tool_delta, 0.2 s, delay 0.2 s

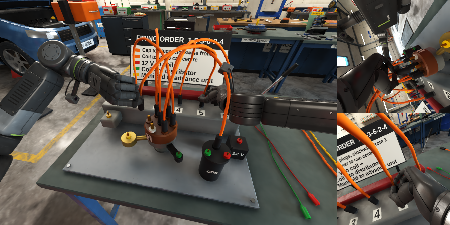R 127 302 458, -62 56 56, 67 -1 74, 0, tips 19 38 104, 19 54 106, 7 45 64, -10 42 57, -22 41 51. L -70 216 329, 85 38 35, -38 0 93, 0, tips 18 -37 107, 19 -53 109, 6 -45 62, -10 -43 56, -22 -42 51. Base. Head 0 30. Camera 448, 0 64 77, 100 0 0

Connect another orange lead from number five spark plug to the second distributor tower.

R500501501500500500511t498490503i498512501m499499507r500499507l501498508 L505500512503500495500t501486492i503514490m500500500r500500499l500500500 B500500500 E499501
